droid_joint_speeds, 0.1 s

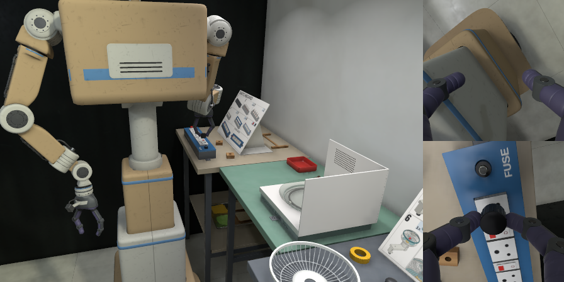R joints 12 -11 35 93 -66 -107 -43, 330 -313 972, 1 0 -100, 26 97 0, 21, tips 0 -19 145, 0 18 146. L joints -16 27 -67 73 -7 -44 -48, -57 225 755, -17 -2 -98, 53 84 -11, 58, tips 0 38 146, 0 -37 147. Torso joints 753. Base. Camera -1086 50 1454, 91 -26 -34, -27 -96 1

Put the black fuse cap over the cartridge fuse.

[0.00, 0.00, 0.00, 0.00, 0.00, 0.00, 0.00, 0.95, 0.000, 0.000, 0.000, 0.000, 0.000, 0.000, 0.00, 0.00, 0.00, 0.00, 0.00, 0.00, 0.00, 0.53, 0.000, 0.000, 0.000, 0.000, 0.000, 0.000, 0.000, -0.180, 0.000, 0.01]
